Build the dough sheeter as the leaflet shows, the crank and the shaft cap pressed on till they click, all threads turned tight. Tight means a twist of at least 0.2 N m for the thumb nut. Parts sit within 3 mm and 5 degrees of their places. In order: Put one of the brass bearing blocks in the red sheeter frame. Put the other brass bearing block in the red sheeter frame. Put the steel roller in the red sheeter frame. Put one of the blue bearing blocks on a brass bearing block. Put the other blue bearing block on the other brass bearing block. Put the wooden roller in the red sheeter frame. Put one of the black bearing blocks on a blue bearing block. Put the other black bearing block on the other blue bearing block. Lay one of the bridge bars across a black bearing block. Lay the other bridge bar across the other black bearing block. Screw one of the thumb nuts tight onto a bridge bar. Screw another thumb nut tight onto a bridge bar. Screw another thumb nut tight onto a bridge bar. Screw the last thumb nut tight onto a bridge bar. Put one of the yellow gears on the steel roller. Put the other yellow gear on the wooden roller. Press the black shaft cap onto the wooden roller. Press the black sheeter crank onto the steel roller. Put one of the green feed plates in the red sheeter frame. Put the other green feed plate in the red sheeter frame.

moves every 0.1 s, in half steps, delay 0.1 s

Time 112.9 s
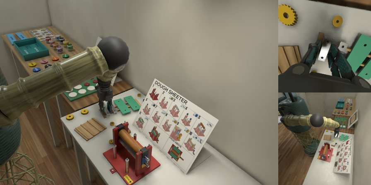C535 R458723516500600500587500549033e480588428

hold
hold
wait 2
R500482498e503492488
R502462494500502500500e501478480
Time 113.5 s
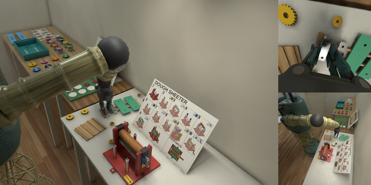C535 R458723516500600500587500549023e480588428

R511436475500506500500e502456460
R517420453500514500500e503438438
R526418433500532500500e502428422
R530428421498552500500e498428418
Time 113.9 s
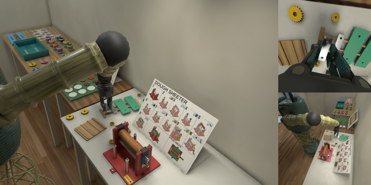C535 R460711511500600500590500544023e481579419

R533434414498562500500e492428417
R535440410498566500500e489430413
R535444408498566500500e484434415
R535444406498568500500e481436411
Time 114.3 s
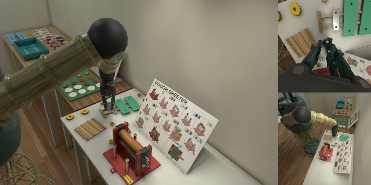C535 R467697493501600500600499503023e479563401

R535444406500568500500e477438411
R535446408498566500500e473442410
R537446408498566500500e467444412
R535448408498566500500e465450412
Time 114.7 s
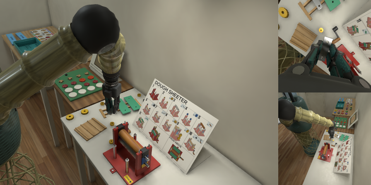C535 R474685473501600501589499455023e474550381

R537450408498556500500
R535460408498542500500
R530484423500524500500
R521508443e499506452
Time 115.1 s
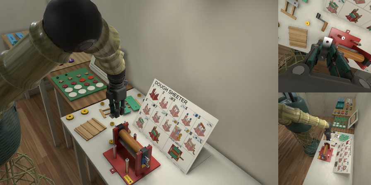C535 R482675453501600500565500424023e467540362

R514522471498502500500
R507524490
R500516500
R498506500
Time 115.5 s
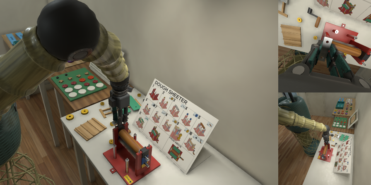C535 R485679445501600500561500421023e468542357

hold
hold
hold
hold
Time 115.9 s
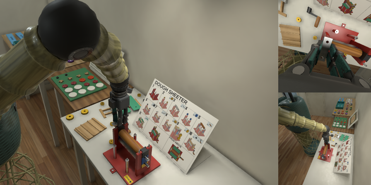C535 R485679445501600500561499421023e468542357

hold
R500504502
R500508502
R500510502
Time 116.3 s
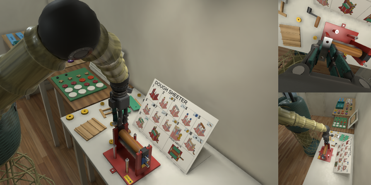C535 R485680445501600500561499421023e468542357

R500508502
R500508500
R500510500
R498512500
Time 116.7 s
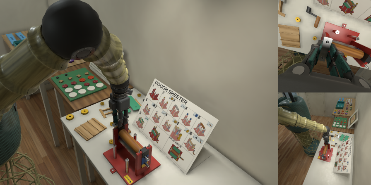C535 R485682445501600500561499421023e469543359

R498510500
R498508500
R500508502
R500508502e508510500
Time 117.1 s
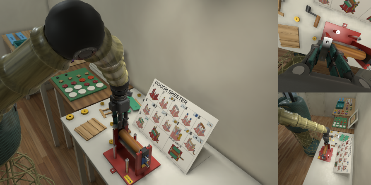C535 R485684445501600500561499421023e469543360

R500508502e506510498
Re502504500
R498498500
hold
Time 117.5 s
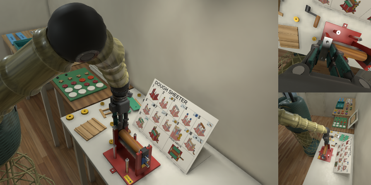C535 R485686446501600500561499421023e470545360

hold
hold
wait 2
R500500502500500500510
R500500502500500500508
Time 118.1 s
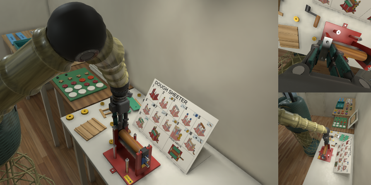C535 R485685445501600500561499421023e470544360

hold
R498498500
hold
R500498500
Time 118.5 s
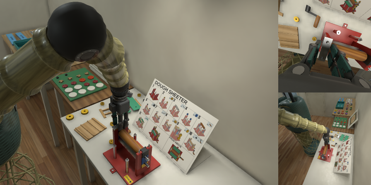C535 R485685446501600500561499421031e470544360

R500496500
R500484500
R498468504
R495454520
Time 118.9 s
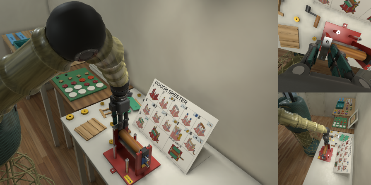C535 R485684446501600500561499421031e469544360

R490450540500498500500e491486510
R486468567500488500500e504498536
R481492589500476502506e515512565
R479514599498458502500e526530579
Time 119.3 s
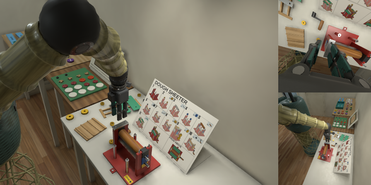C535 R483675456501600500566500425031e469542367

R479524599500442500509e534542578
R479534597502434500500e536550578
R479538595502434500504e534556578
R477544597502434500500e530562580
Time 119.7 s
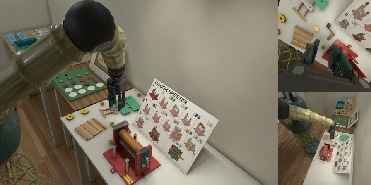C535 R478680477500600499591500459043e476552384

R479544597502434500504e526562579
R479546595502434500500e524564579
R481548591502434500503e520566577
R479554589502434500500e516570577
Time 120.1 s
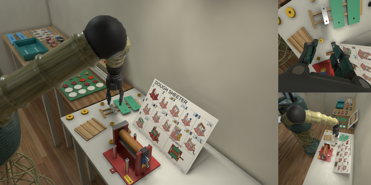C535 R474689495500600499600500500049e480562397

R481558587502438500500e510572577
R482566581502452500500e504570576
R484572571502470500500e500568572
R487574553502486500500e499560560
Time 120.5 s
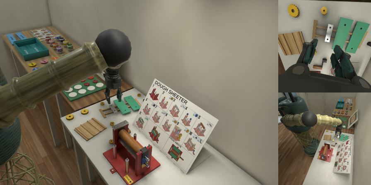C535 R470701514499600499591501542052e482578414

R494568534e498546544
R499552514502500498500e499532528
R500532504e501518510
R500514498
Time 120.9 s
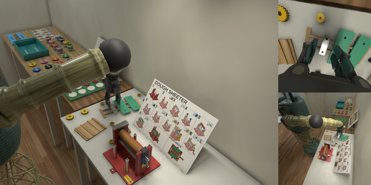C535 R468715522499600499588501548052e482589425

hold
hold
R500500500
hold
hold
